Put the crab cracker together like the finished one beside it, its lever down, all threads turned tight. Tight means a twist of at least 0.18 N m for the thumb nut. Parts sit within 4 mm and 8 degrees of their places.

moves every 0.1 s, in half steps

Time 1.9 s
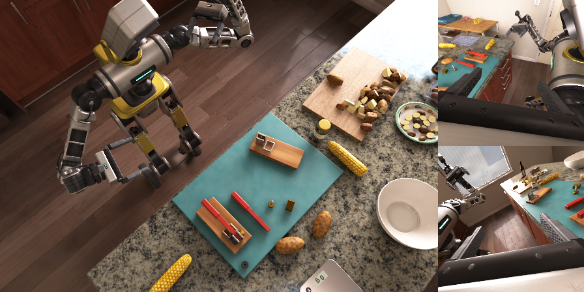C564 R422739361582520554550520416110e340780364 L474711463460539417417523551110e516758513

hold
R500494500 L500494500
R500480500e500482500 L500480500e501480502
R500464500e500464500 L500464500e500464500
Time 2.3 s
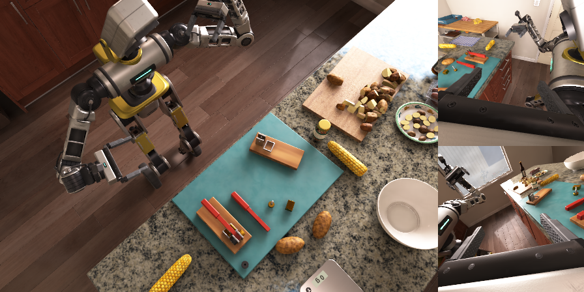C564 R422736361582520554550520416110e340779364 L474707463460539417417523551110e517756514

R500456500e500456500 L500456500e500458500
R500460500e498458501 L500460500e499460498
R500470500e498466504 L500470500e499470496
R500486500 L500486500e499486496
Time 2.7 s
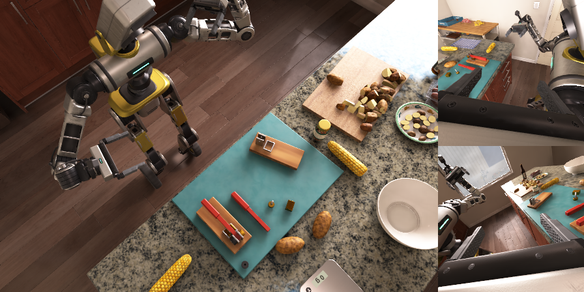C564 R422728361582521554550520416110e340770364 L474700463460539417417523551110e516748513

L500496500
R500500500
hold
hold
B503500502
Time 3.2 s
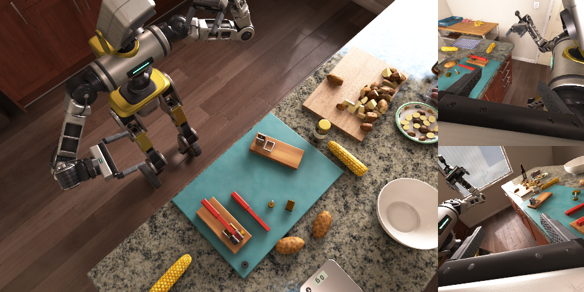C564 R422728361582520554550520416110e340769364 L474700463460539417417523551110e516747513

B512500507
R502500499 B525500516
B539501524
B550502531
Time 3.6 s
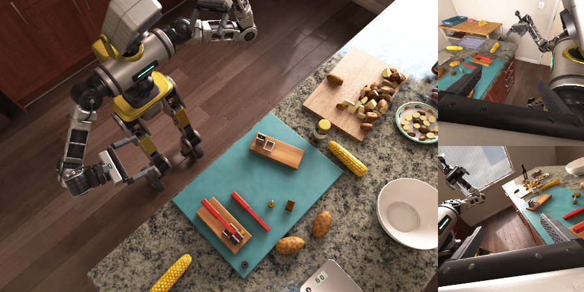C564 R433728356580520557554519418110e351769355 L480699460464539415415524547110e521747511

B558502535
R503500500 B561502537
B560502537
B556502535
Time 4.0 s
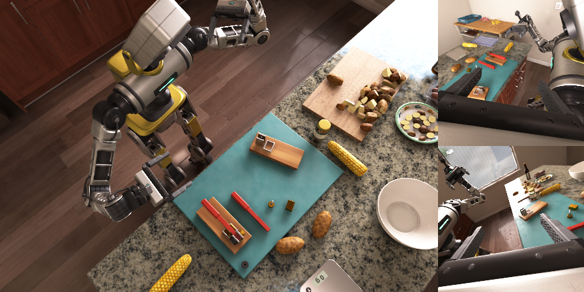C564 R463728342573520566563520425110e382769332 L499700450474539412410523537110e534747506

B549501531
B538501525
B525501516
R496498501 B512500507
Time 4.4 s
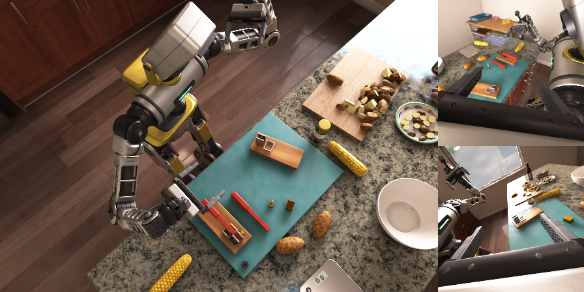C564 R485728334567521571568520430110e404769318 L513700445480539410408523530110e542747504

hold
hold
R498500501
hold
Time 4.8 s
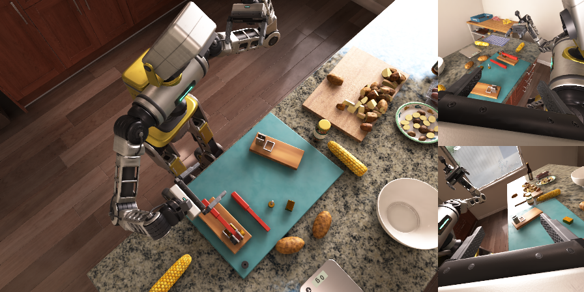C564 R485728334567520571568520430110e405769318 L512700445480539410408523530110e542747503

hold
hold
R512512499495504503460 L506512491504504495500
R527526500487510506460 L512526479509510491500
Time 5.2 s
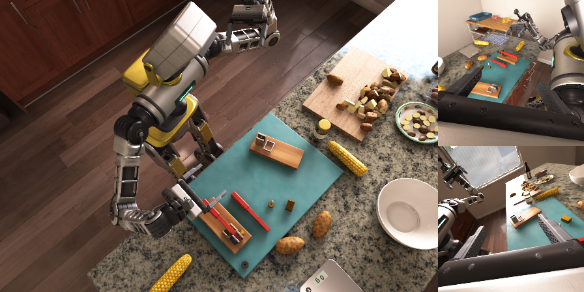C564 R487730334568524569566519428086e405769318 L513701444480541411409525533110e543747503

R549550500475518513460 L522548462516520484500e499516491
R562570498467524519488 L531566447520528476500e494514502
R564582497463526521500 L537582438523534474500e490502514
R557582494463526521500 L539590431526540472500e505494497
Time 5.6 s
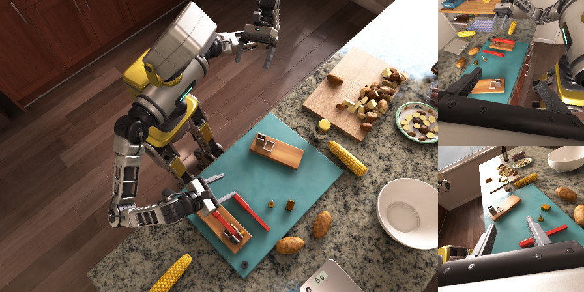C564 R500745334573548548551508414060e405766316 L520716432469559425424532556110e542750503

R540564494472520515500 L541592430525542473500e515486480
R524544496481514508500 L542590431523544474500e525492456
R510522498 L542588434523546477500e528488446
R502506499497502502500 L542590431521548478500e528478446
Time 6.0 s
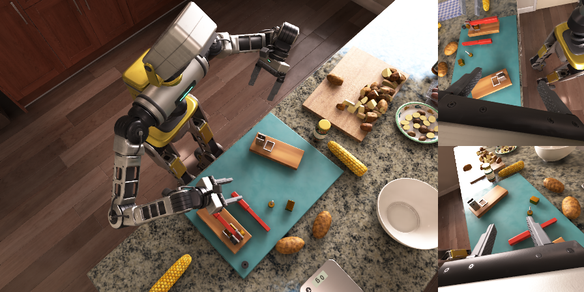C564 R504753333574557536544500410060e406765315 L529736417459576450455531584110e547748495

L542592431521548481500e527470442
R500500500500500500500 L543594433522550482500e528466432
L544592435521552485500e525464421
L543592436520552491500e521462415
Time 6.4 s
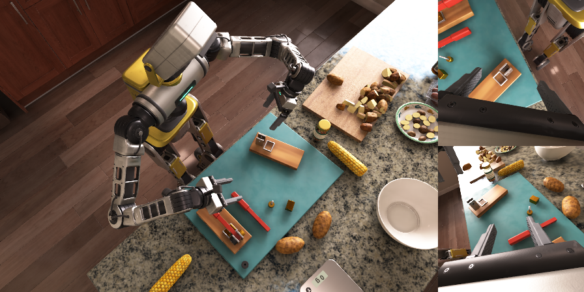C564 R504753333574557536544500410060e406765315 L538756403454587480494519598110e552741480

L541594437520552493500e515456404
L541594440521554495500e506454391
L538588446518550497500e496466386
L532580455516544498500e485478391
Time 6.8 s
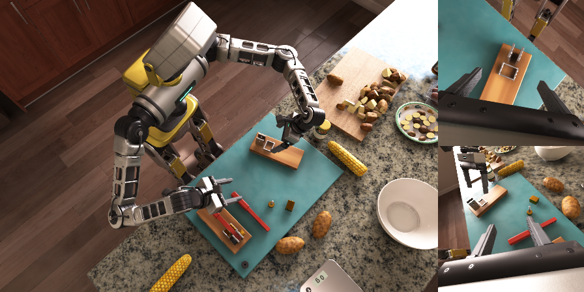C564 R504753333574557536544500410060e406765315 L546776391454588511531505595110e554733457

L523562469512532499500e482488415
L513540481507520500500e484498443
L506520491502510499500
hold
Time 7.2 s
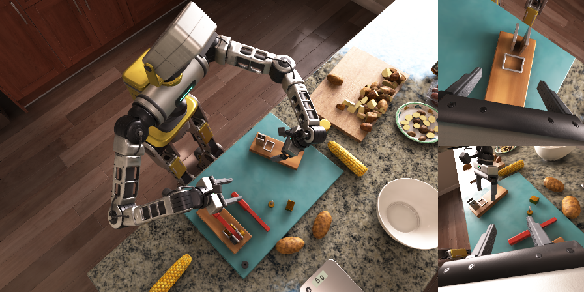C564 R504753333574557536544500410060e406765315 L548784387456587522544500590110e550732444

hold
hold
L494508502500500500500
L489518505
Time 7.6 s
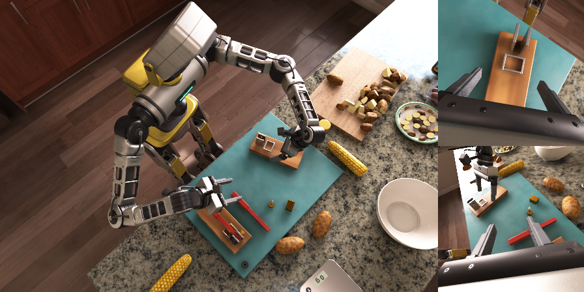C564 R504753333574557536544500410060e406765315 L547785387456587521544500590110e550733444

L482530510
L480536509502500499500
L482532510
L489520505
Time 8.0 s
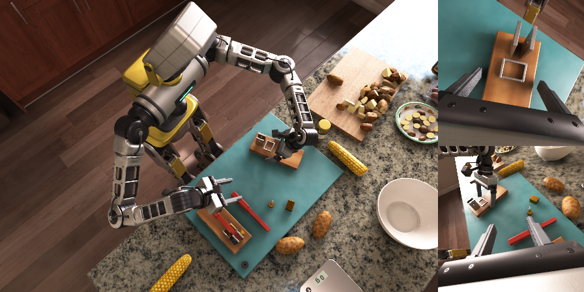C564 R504753333574557536544500410060e406765315 L544791389456587522544499590110e551736447

hold
hold
L500500500500500500460
L500500500500500500460
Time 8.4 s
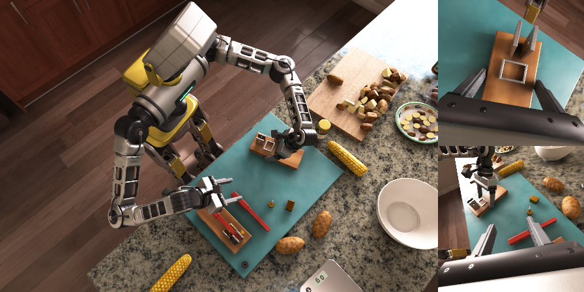C564 R504753333574557536544500410060e406765315 L543792390456587522544499590090e551737447

L500502500500500500460
L500502500500500500490
L500502500500500500490
L500502500500500500490
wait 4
L500492500
L500484500500496497500
L502468496503482490500
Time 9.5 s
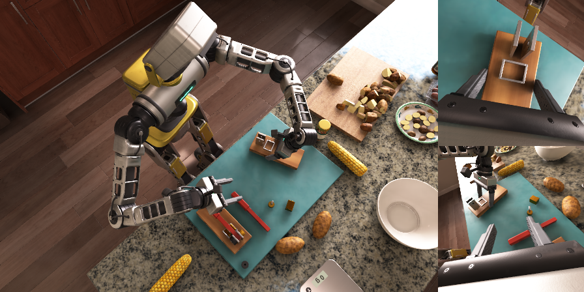C564 R504753333574557536544500410060e406765315 L543791390457587522543499590090e551736448

L503460493506466484500
L504456492507450475500
L503460490509436471500
L501462487508428470500
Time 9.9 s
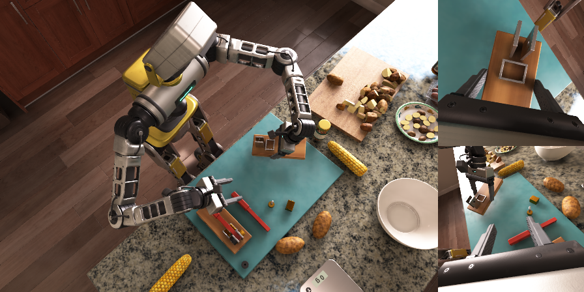C564 R504753333574557536544500410060e406765315 L544783388466593513508489599090e553730452

L495466486507424471500
L490472485503420473500e504466519
L486476483500418476500e503468518
L483480483497418478500e501472512
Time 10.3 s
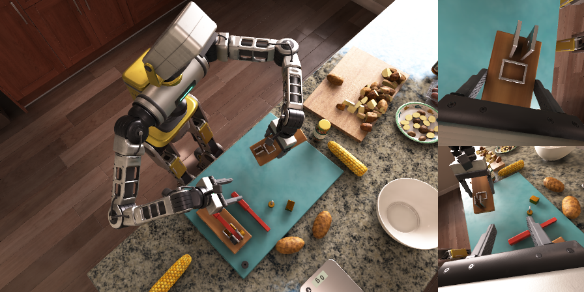C564 R504753333574557536544500410060e406765315 L542777385482598500449491586090e554723457

L479484481493420480500
L476492480490418482500
L476500480487418485500
L477508482482418488500
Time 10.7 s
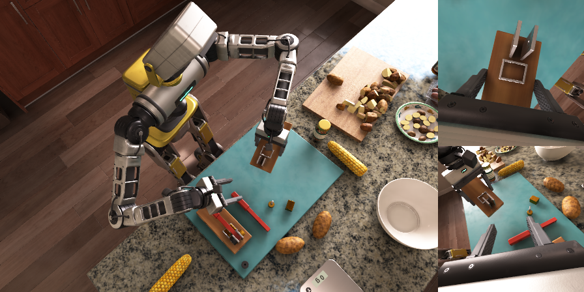C564 R504753333574557536544500410060e406765315 L537776380501599487409506540090e554720458

L480514485479420491500
L484520487477420494500
L486524488472420498500
L491528491467422499500
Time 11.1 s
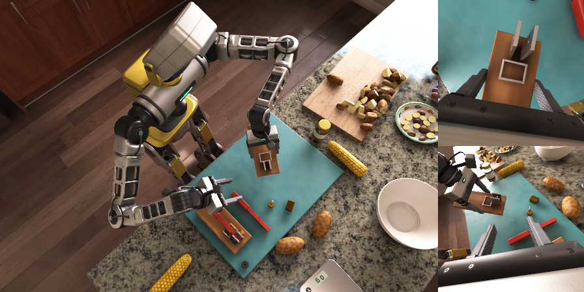C564 R504753333574557536544500410060e406765315 L534780377518595474403513480090e554722457

L494528495468426500500
L497530495472438502500
L499534496477452502500e498528490
L502532499484470502500
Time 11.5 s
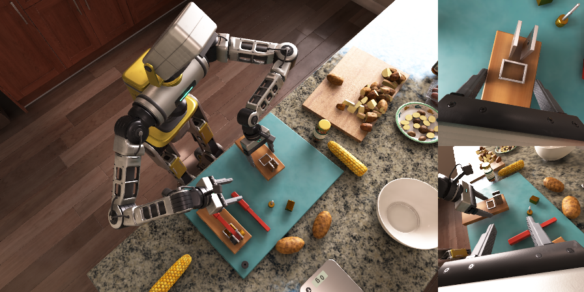C564 R504753333574557536544500410060e406765315 L533788376532589466423503436090e553729455

L500524500491486501500
L498514501
L498508501
hold
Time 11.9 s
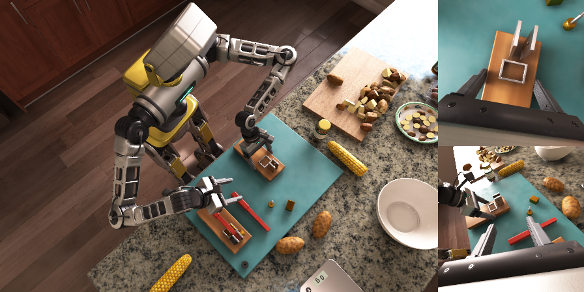C564 R504753333574557536544500410060e406765314 L533792376533587465427500431090e553732455

hold
hold
L500498500500498500500
L500500500500498500520
hold
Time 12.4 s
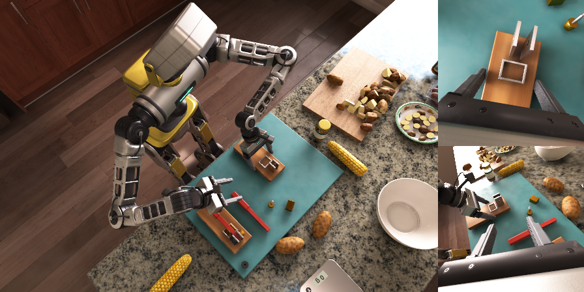C564 R504753333574557536544500410060e406765314 L533792376534587465428500431109e553732455

hold
hold
R503502500500502500503 L501500502
R514506500501506504500 L501492502
R532514500500512510500 L498482501
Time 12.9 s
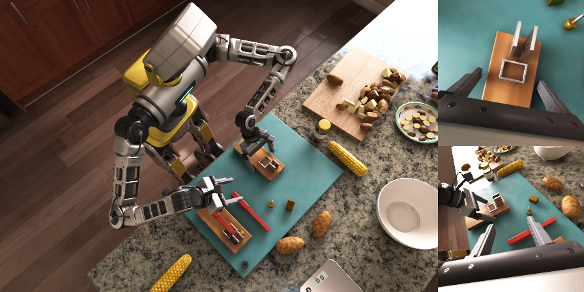C564 R505754333574558534542501409063e407765314 L533791376534587465428500431110e553732455

R558528499500524517500 L498466504500502500500
R581540497501536522500 L502452506498508501500
R598548497500544524500 L512440511497520502500
R605556497500550527500e622504524 L523438516493536505500
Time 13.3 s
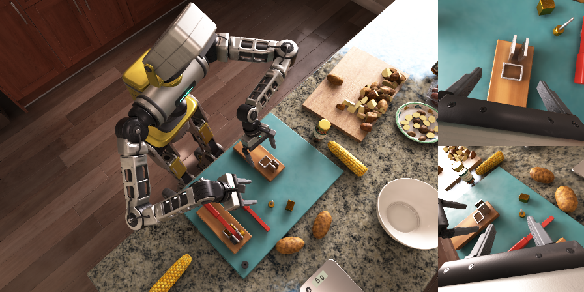C564 R522762332570569517519506402063e425765314 L534781377530587461423499436110e554727460

R605560497498552526500e621504537 L538444522490552507500
R600560496496552522500 L550450529487562506460e492478621
R584556495495546518500 L555456530483562504460e484490614
R567552494496538512500 L556462527480558502460e481506594
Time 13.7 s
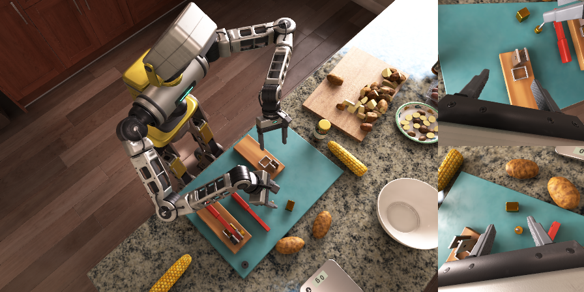C564 R543775332559581492481504402063e449765322 L543770383507584445404491474070e553722484

R551544493497532510500 L554470525477556499478
R535534495497524507500 L556474527476554497500
R522526497498516504500 L556476527473554497500e487544531
R510516498498510501500 L554482525471554496500e492556516
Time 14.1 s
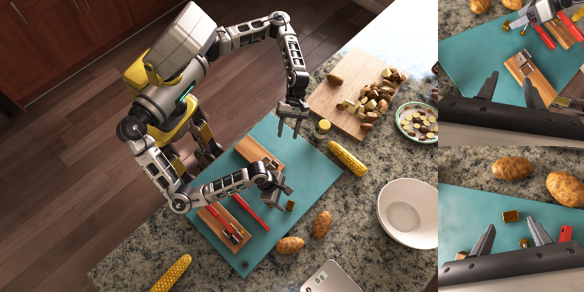C564 R551782331552583480463500407063e457765328 L556764389483572433402490515048e550728496

R504506499 L553492524468552496500e498550497
L543498516471542496500
R500500500 L526504509479528498500
L511504502489516498500
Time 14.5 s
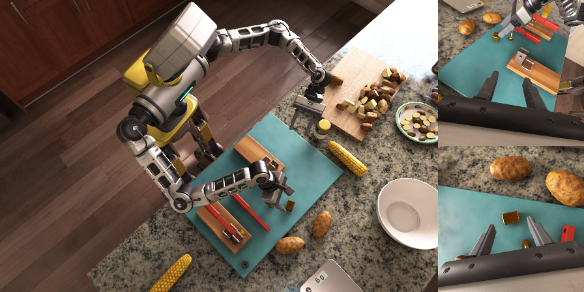C564 R552783331551583479462500408063e458765329 L565763393462558428411498545048e549736494

L503502500496506498500
hold
hold
R505510497
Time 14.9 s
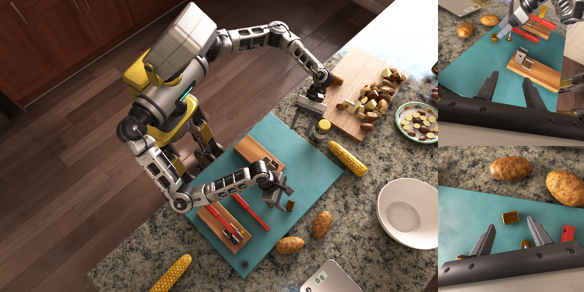C564 R552783331551583479462500408063e458765329 L566763393461557428412500548048e549737494

R511520495500498500500
R515530494
R520536493e505498504
R518530495e506490498
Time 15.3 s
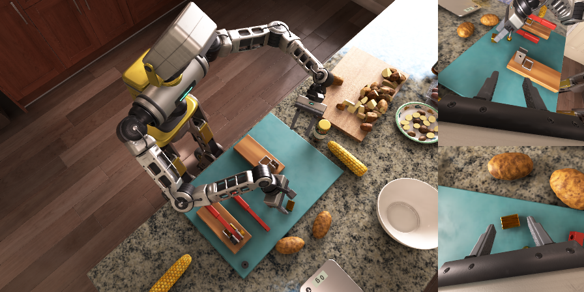C564 R555789329551583479463500407063e459765330 L566763393461557428412500548048e549737494

R511518495500500500500e505490497
R505508497e502494496
Re502498499
hold
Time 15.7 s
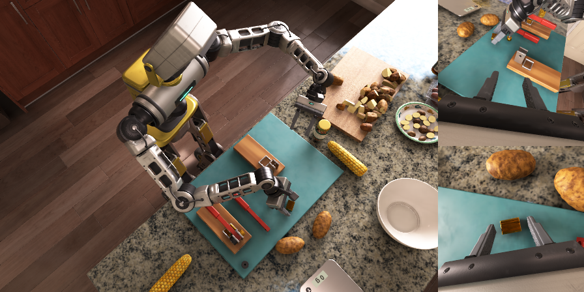C564 R557792329551583479463500407063e459764329 L566763393461557428412500548048e549737494

R500500500500500500460
R500500500500500500460
R500500500500500500460
R500500500500500500465
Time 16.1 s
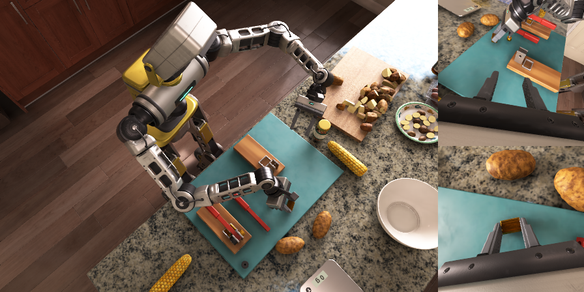C564 R557792329551583479463500407035e459764329 L566763393461557428412500548048e549737494

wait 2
R498490501
R497476502500502500500
R490448507500506500500
R484426516500508500500
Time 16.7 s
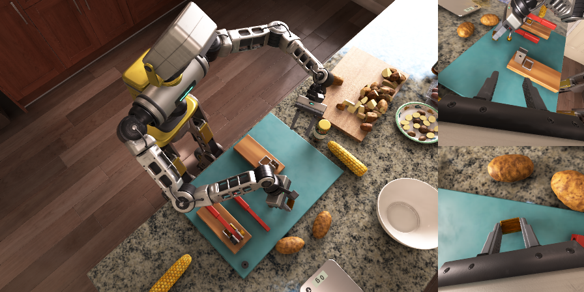C564 R556786329551584479461500408035e460762329 L566763393461557428412500548048e549737494

R475410527500512500500e516462489
R470404541501516502500e518442480
R463406555501516502500e519422475 L500500500
R459416568501516502500e518412477
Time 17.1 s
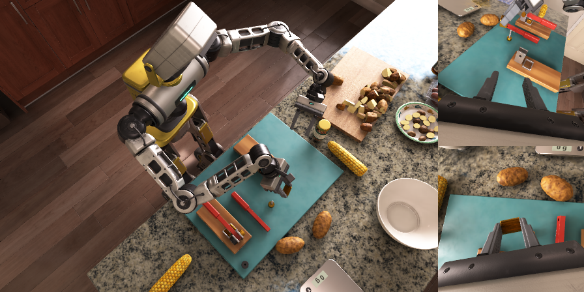C564 R549766338548584474451500413035e463750325 L566763393461557428412500548048e549737494

R456432580500516500500e521412488
R456448590500516500500e526418502
R457472596501518502500e531430517
R461496598501518502500e538436530
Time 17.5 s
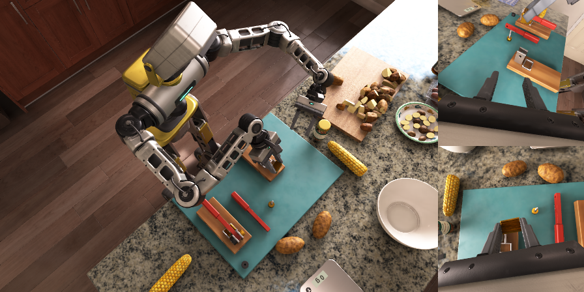C564 R540755356544584468441500419035e469733325 L566763393461557428412500548048e549737494

R468528591500516500500e535448532
R474556574500516500500e530468533
R486578549500516500500e523482530
R497592527500514500500e519508523 Le500498500
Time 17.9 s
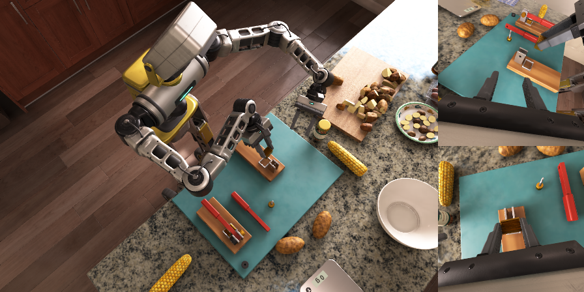C564 R535766372540583462431500427035e475725331 L566763393461557428412500548048e550737494

R504586509500510500500e511528516
R504568499500506500500
R503544498
R502524499
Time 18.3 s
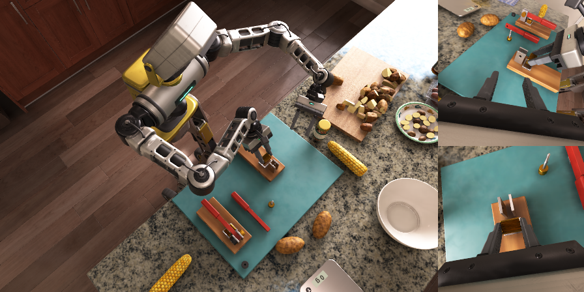C564 R535781373538583460428500431035e477731334 L566763393461557428412500548048e550737494

hold
R502500499
hold
hold
